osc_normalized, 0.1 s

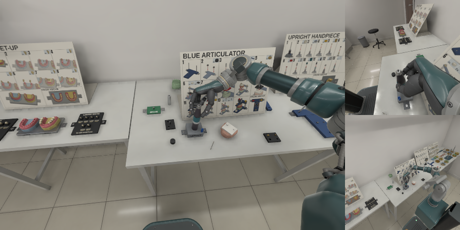R 474 -143 125, -61 30 -73, 45 89 0, 11, tips 16 28 124, 16 66 125, 6 44 73, -10 40 65, -21 39 58. Base. Head -6 49. Camera 131 -11 520, 65 -6 -75, -10 -100 0

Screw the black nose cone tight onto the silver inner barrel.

[-0.004, -0.001, 0.002, 0.002, 0.002, -0.028, 1.00, 0.002, 0.022, -0.014, 0.002, -0.019, -0.014, 0.000, 0.000, 0.000, 0.000, 0.000, 0.000, 0.000, 0.000, 0.000, 0.000, 0.000, 0.000, 0.000, 0.000]
